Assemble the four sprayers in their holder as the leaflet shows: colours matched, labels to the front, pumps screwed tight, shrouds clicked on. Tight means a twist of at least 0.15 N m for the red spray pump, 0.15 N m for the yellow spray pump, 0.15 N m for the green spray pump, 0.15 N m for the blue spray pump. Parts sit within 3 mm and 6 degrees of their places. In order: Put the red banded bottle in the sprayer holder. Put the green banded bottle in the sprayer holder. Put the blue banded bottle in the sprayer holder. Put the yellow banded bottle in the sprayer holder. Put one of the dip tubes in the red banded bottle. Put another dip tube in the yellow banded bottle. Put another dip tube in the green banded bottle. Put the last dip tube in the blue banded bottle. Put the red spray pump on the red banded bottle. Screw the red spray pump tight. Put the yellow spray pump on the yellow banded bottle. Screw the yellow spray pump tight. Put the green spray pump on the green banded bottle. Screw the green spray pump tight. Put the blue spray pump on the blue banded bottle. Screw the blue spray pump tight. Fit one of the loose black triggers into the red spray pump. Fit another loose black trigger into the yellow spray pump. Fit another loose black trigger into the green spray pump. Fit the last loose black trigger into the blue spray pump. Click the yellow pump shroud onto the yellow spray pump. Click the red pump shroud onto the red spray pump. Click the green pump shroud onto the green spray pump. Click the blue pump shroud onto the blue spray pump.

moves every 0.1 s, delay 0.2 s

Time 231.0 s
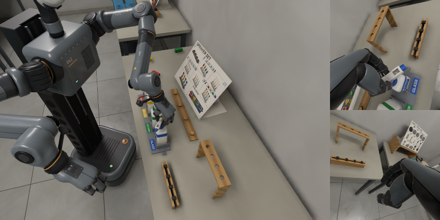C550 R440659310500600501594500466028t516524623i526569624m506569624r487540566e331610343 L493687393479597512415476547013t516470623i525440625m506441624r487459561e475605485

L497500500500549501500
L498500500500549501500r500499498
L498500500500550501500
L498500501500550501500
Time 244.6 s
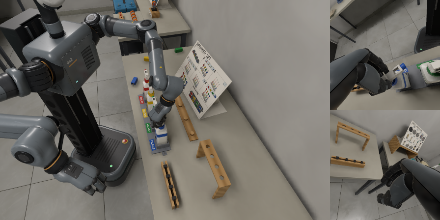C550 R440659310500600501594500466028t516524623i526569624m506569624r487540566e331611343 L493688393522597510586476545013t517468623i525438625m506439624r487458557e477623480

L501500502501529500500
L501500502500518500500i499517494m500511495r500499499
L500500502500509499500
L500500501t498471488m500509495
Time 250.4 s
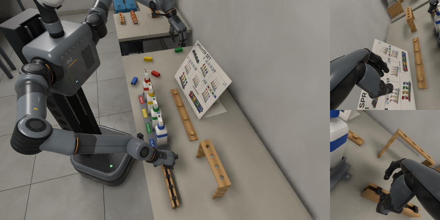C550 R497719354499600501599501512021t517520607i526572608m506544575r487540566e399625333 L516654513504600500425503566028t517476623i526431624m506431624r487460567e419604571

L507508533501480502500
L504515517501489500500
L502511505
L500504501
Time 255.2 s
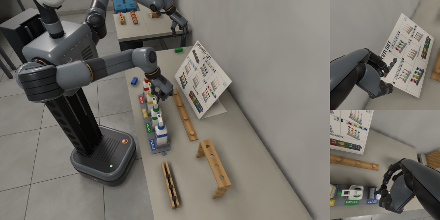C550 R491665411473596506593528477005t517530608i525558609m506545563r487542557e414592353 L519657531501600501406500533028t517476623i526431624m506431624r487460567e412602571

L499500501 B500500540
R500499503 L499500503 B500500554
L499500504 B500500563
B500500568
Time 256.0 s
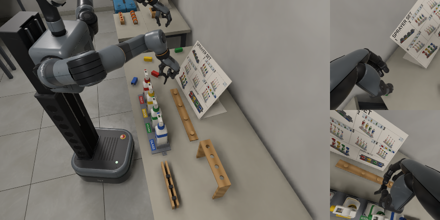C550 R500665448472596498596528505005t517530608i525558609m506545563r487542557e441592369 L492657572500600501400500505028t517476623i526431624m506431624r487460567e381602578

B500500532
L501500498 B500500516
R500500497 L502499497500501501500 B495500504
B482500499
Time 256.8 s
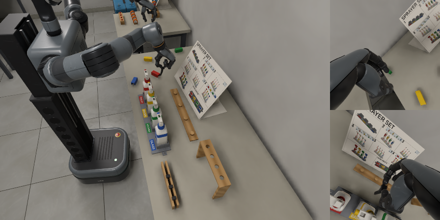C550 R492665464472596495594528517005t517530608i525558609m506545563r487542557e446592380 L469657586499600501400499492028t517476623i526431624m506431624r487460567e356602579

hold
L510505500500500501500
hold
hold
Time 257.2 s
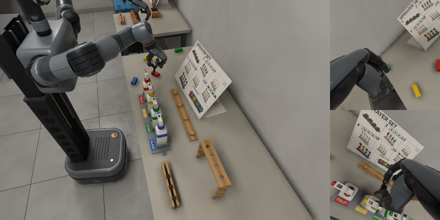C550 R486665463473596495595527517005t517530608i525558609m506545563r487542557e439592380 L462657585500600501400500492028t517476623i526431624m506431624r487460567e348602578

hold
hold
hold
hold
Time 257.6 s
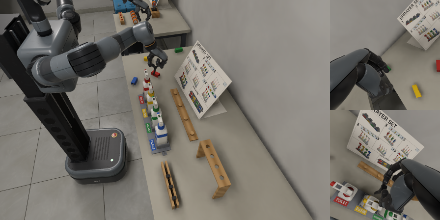C550 R485664463473596495595527517005t517530608i525558609m506545563r487542557e439592380 L462657585500600501400500492028t517476623i526431624m506431624r487460567e349602578

hold
R494496507499501501500
R489494516499503502500
R485501527498505503500
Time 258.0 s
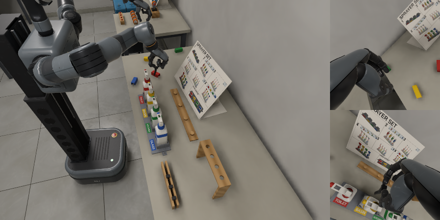C550 R486665464472596495595528517005t517530608i525558609m506545563r487542557e439592380 L463657585500600501400500492028t517476623i526431624m506431624r487460567e349602578

R481511535496507504500
R479517537496507505500e511501541
R480520534497507504500e508502538
R487522522498505502500
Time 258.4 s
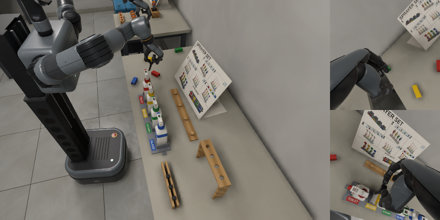C550 R478667476467594493594534507005t517530608i525558609m506545563r487542557e442591390 L462657585500600501400500492028t517476623i526431624m506431624r487460567e349602578

R493521509
R498512501
R500504499
hold
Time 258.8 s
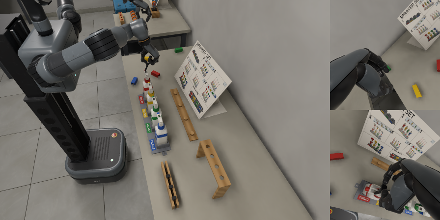C550 R473676485463593492593537501005t517530608i525558609m506545563r487542557e445594403 L462657586500600501400500492028t517476623i526431624m506431624r487460567e349602578

hold
R501499501502500503500
R502500500504501505500
R503500499505501505500t503507497r500501499
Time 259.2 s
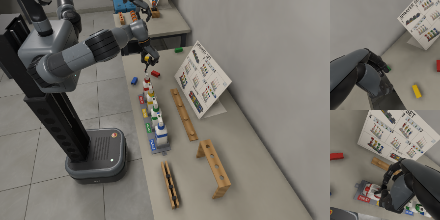C550 R473676485463593493593537501005t517530608i525558609m506545563r487542557e446594403 L462657585500600501400500492028t517476623i526431624m506431624r487460567e349602578

R502500500505501505500
R501503500503501503500
R500505500
R501504501
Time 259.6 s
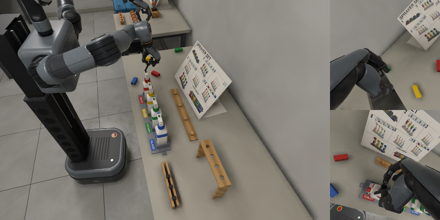C550 R474676485456590500590544503005t517530608i525558609m506545563r486543556e447596400 L462657585500600501400500492028t517476623i526431624m506431624r487460567e349602578

R502502501
R503501500
R503501500501500499500
R500500499502500495500
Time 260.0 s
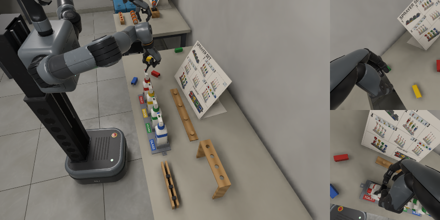C550 R475677485456590500590544503005t517530608i525558609m506545563r486543556e447598400 L462657585500600501400500492028t517476623i526431624m506431624r487460567e349602578

R496500498502500490500
R492501498503500486500e494489493
R489504497504500483500e493488492
R488506497504500482500e495492493
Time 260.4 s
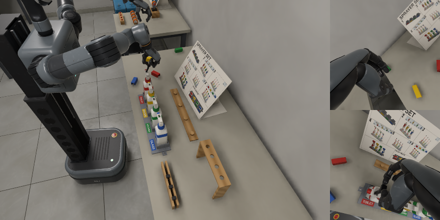C550 R475678485466594503594534504005t518530608i525558609m506545563r486543556e446596398 L462657585500600501400500492028t517476623i526431624m506431624r487460567e349602578

R490508498504500484500e498497496
R493511500504500488500
R495513501502500493500
R497513501501500497500
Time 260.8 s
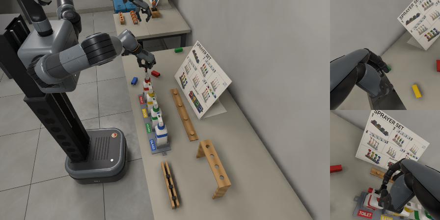C550 R471681484490599508599510505005t518530608i525558609m506545563r486543556e444593396 L462657585500600501400500492028t517476623i526431624m506431624r487460567e349602578

R499512501
R500509500
R500505499
R500503499
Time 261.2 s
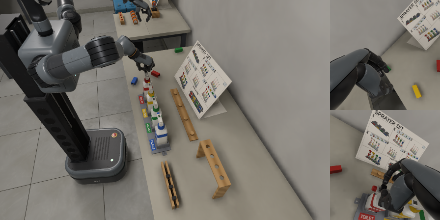C550 R470687485494599510600505505005t518530608i525558609m506545563r486543556e446596397 L462657585500600501400500492028t517476623i526431624m506431624r487460567e349602578

hold
R500500500
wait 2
Re504511495
Re508526488
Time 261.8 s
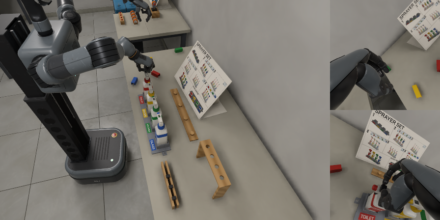C550 R470688484494599510600505505005t518530608i525558609m506545563r486543556e446597397 L462657585500600501400500492028t517476623i526431624m506431624r487460567e349602578

R500500500e509534486
Re508536486
Re506535489
Re504536491
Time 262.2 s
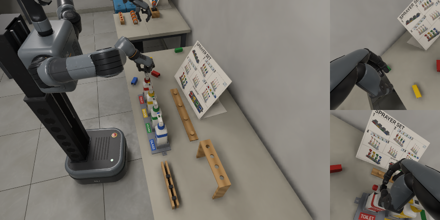C550 R470688485494599510600505505005t518530608i525558609m506545563r486543556e449606393 L462657585500600501400500492028t517476623i526431624m506431624r487460567e349602578

Re503537491
Re501537494
Rt501507498e501525497
hold
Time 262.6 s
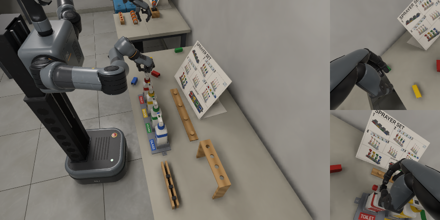C550 R470687485494599510600505505005t518530608i525558609m506545563r486543556e451622388 L462657585500600501400500492028t517476623i526431624m506431624r487460567e349602578

hold
hold
Rt501504498i500496498
R500499500t500501500i500499500
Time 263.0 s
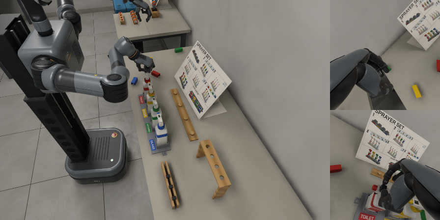C550 R470687484495599510600505505005t518530608i525558609m506545563r486543556e451629387 L462657585500600501400500492028t517476623i526431624m506431624r487460567e349602578

R500498500t500499500i500501500
R500496500t500498500i500502500
R500488499t500497500i500503500
R501478497t500493501i501508500m500499504r500499504
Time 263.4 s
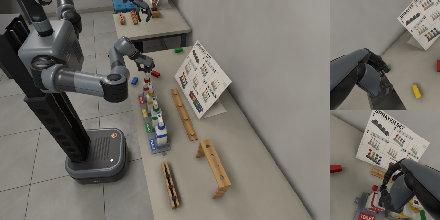C550 R470687485494599510600505505005t518530608i525558609m506545563r486543556e451629387 L462657585500600501400500492028t517476623i526431624m506431624r487460567e349602578

R505469490t500490500i501512500m500500506r500497506
R510465479t500493499m500501507r500497507
R515471467499499500500m500500506r500499506e487483470
R519481459m500499505r500500504e482485463
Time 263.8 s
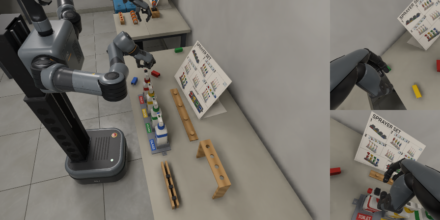C550 R471678483495599510600505505015t518524609i526566609m506544566r487542560e450625385 L462657585500600501400500492028t517476623i526431624m506431624r487460567e349602578

R521491455499499500500m500499504r500500503
R522499453
R522503453499500499500
R522506453498500499500
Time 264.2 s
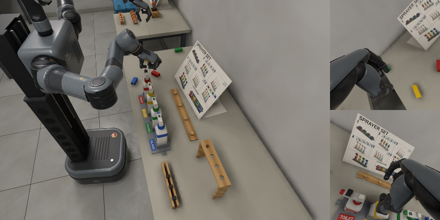C550 R479669466495599509600504507021t518520607i526572609m506544573r487540566e443619369 L462657585500600501400500492028t517476623i526431624m506431624r487460567e349602578

R521507453
R520507453499499500500e473494475
R518507452
R517507451499499499500
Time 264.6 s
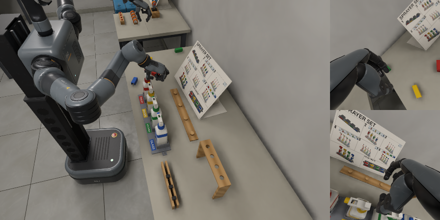C550 R488671445496600507600504507021t518520607i526572609m506544574r487540566e432619354 L462657585500600501400500492028t517476623i526431624m506431624r487460567e349602578

R514508451
R513507451499500500500
R511507450499500500500
R509508450499499499500
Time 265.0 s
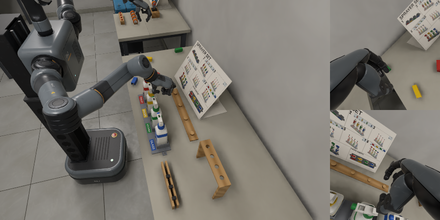C550 R496675423496600506600503509021t518520607i526572609m506544574r487540566e419617345 L462657585500600501400500492028t517476623i526431624m506431624r487460567e349602578

R507508449498499499500
R505507449
R503507449499500500500
R502507449
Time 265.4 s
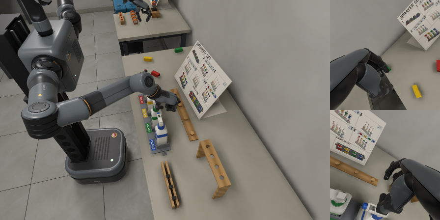C550 R500678401497600504599503510021t518520607i526572609m506544574r487540566e408615339 L462657585500600501400500492028t517476623i526431624m506431624r487460567e349602578

R500508449499499499500
R499509449
R499513450499500500500
R499516451499500500500
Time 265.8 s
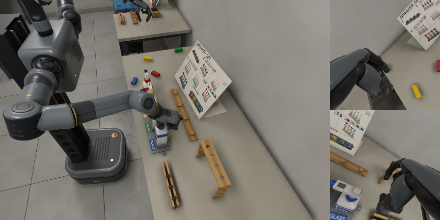C550 R501681378498600503599502511021t518520607i526572609m506544574r487540566e398612337 L462657585500600501400500492028t517476623i526431624m506431624r487460567e349602578

R499522453498499500500
R498528458
R499535464
R499541470499500499500
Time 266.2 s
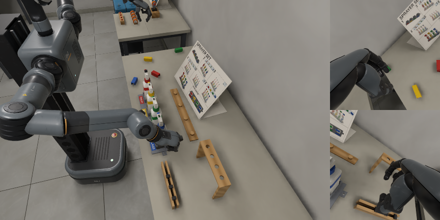C550 R501689356498600501599502512021t518520607i526572609m506544574r487540566e394612336 L462657585500600501400500492028t517476623i526431624m506431624r487460567e349602578

R499545479e514511501
R499545487e514514501
R500536494e513514501
R499528498e509511501
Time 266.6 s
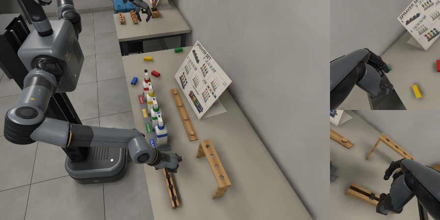C550 R500707343498600501599502512021t518520607i526572609m506544574r487540566e398616336 L462657585500600501400500492028t517476623i526431624m506431624r487460567e349602578

R500513500
hold
R500500500
hold
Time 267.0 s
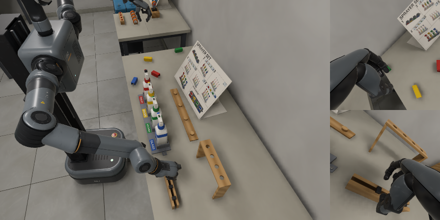C550 R500719341498600501599502512021t518520607i526572609m506544574r487540566e403621337 L462657585500600501400500492028t517476623i526431624m506431624r487460567e349602578

hold
Re498503499
Re496506498
Re494509497
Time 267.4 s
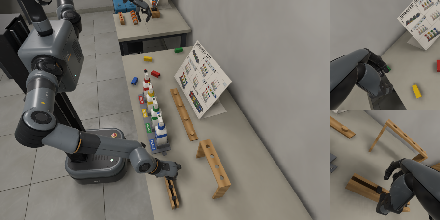C550 R500719341499600500599501512021t518520607i526572609m506544574r487540566e403621337 L462657585500600501400500492028t517476623i526431624m506431624r487460567e349602578

Re494510497
Re496508498
Re496508498
R500500500e493512497
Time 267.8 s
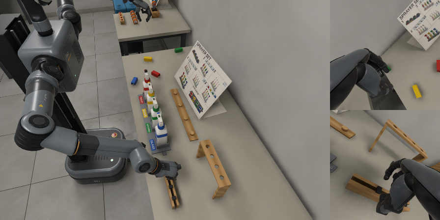C550 R500719341499600500599501512021t518520607i526572609m506544574r487540566e400625335 L462657585500600501400500492028t517476623i526431624m506431624r487460567e349602578

Re492512497
Re494511498
R500500500e495511498
Re494511499 Le501501500
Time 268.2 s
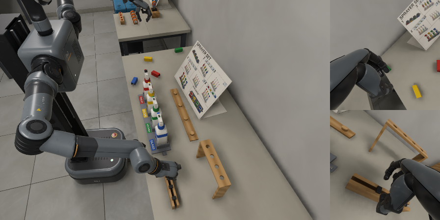C550 R500719341499600500599501512021t518520607i526572609m506544574r487540566e398629334 L462657585500600501400500492028t517476623i526431624m506431624r487460567e349602578

hold
hold
R500500500
hold
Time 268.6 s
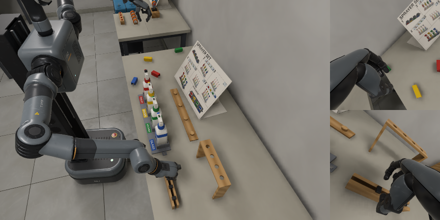C550 R500719341499600500599501512021t518520607i526572609m506544574r487540566e396633334 L462657585500600501400500492028t517476623i526431624m506431624r487460567e349602578

hold
R501503500t500505500i500495500
R502508500
R502513500i500495500
R501515500501500499500i500495500
R500513500t500501500i500495500
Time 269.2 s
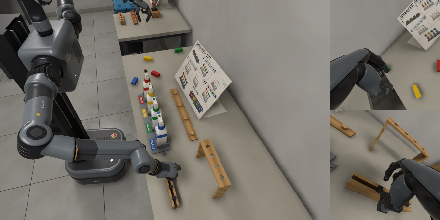C550 R501721341499600500599501512015t518524607i526568609m506544574r487540566e396635334 L462657585500600501400500492028t517476623i526431624m506431624r487460567e349602578

R500510499500500500500t500502500i500495500
R500505500t500503500i500495500
Rt500504500i500495500
Rt500504500i500495500
